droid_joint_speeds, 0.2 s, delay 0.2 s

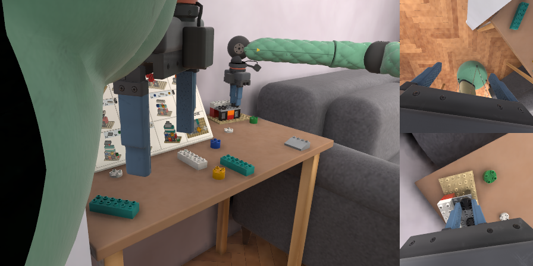R joints 87 51 -86 87 -92 92 -37, 874 -374 814, 0 0 -100, -95 30 0, 25. L joints 83 93 -55 141 112 -107 76, 406 434 995, 0 0 -100, 41 -91 0, 110. Torso joints 478. Base. Camera 177 645 1113, 62 -71 -34, -75 -66 3

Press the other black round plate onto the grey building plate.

[-0.02, 0.00, 0.00, -0.01, -0.01, -0.02, -0.01, 1.00, 0.00, -0.01, 0.00, 0.00, 0.00, 0.00, 0.01, 0.00, -0.001, 0.000, 0.000, 0.00]
